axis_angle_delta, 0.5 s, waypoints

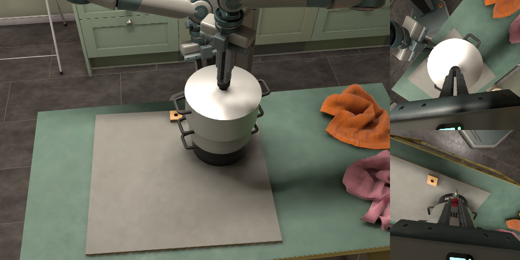R 472 86 982, 30 21 -93, -59 81 0, 19. L 573 160 1162, 1 0 -100, 22 98 0, 9. Base. Camera 1427 356 2016, -60 -19 -78, -32 95 1

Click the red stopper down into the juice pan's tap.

right position: 0.2 0.0 0.1; rotation: -0.49 0.87 0.07 1.6; gripper: 0.0
left position: 0.3 0.1 -0.4; rotation: -0.44 0.89 0.10 0.6; gripper: 0.9
base: 0.0 0.0 0.0
